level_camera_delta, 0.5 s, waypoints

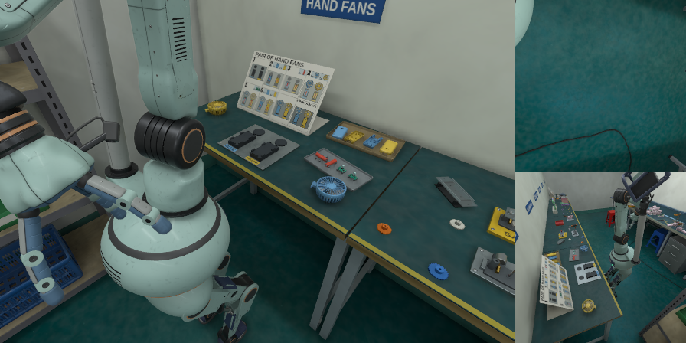R -195 288 212, 41 90 -14, 38 -30 -88, 142, tips 0 -82 147, 71 41 147, -71 41 147. Base. Camera 572, 0 63 78, 100 0 0

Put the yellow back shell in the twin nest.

R500500501 B504484490
